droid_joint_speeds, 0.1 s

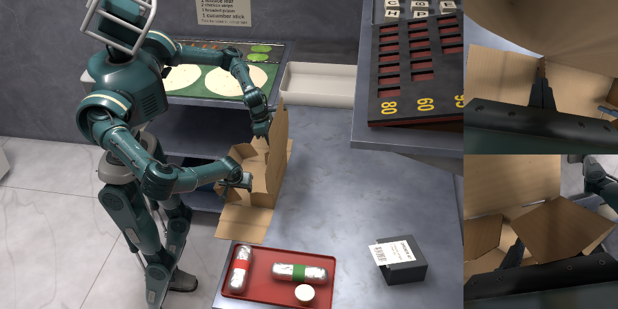R joints 84 42 -114 104 -84 37 -34, 420 -79 919, 2 50 -86, -100 3 0, 60. L joints 66 37 -80 103 54 -77 66, 504 115 963, 35 -10 -93, -3 -100 9, 0. Torso joints 491. Base. Camera 768 -1356 2128, -22 75 -62, 97 23 -6

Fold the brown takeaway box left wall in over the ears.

[-0.15, -0.15, 0.16, -0.45, 0.30, 0.12, -0.42, 0.45, 0.00, 0.00, 0.00, 0.00, 0.00, 0.00, 0.00, 0.95, 0.000, 0.000, 0.000, 0.00]
